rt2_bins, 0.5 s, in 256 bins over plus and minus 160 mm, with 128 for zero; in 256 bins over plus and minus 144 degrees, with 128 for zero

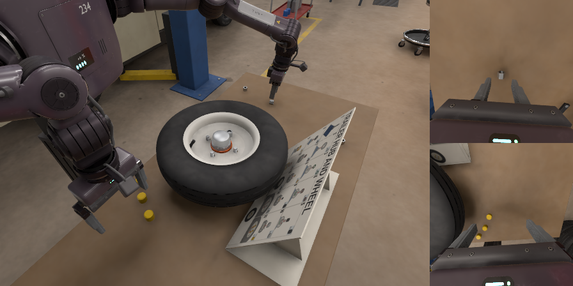R 338 -259 221, -1 1 -100, -25 -97 0, 110. L 558 493 61, -9 1 -100, -8 -100 0, 45. Base. Camera 624 -442 664, -25 66 -71, 95 32 -4

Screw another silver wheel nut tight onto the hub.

0 128 128 128 128 128 128 0 128 128 117 128 128 128 151 128 128 128
